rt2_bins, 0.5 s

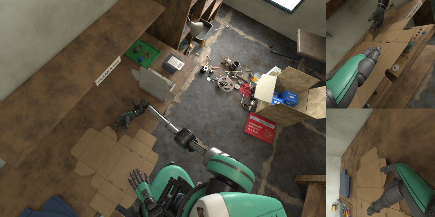R 618 -145 875, -23 97 -8, 78 14 -61, 96, tips 15 -12 123, 24 104 125, 6 106 126, -10 40 67, -22 39 60. L 312 37 808, 21 -10 -97, -88 42 -23, 26, tips 56 -104 74, 27 -143 97, 6 -147 109, -17 -144 97, -40 -122 85. Base. Camera 352 21 1965, 10 -38 -92, -83 -54 13

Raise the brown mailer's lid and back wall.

0 128 128 128 128 128 128 0 128 128 128 128 128 128 128 128 128 128 128 128 128 128 128 88 132 102 127 128 131 178 128 128 128 128 128 128 128 127 127 128 128 128 128 128 128 128 128 128
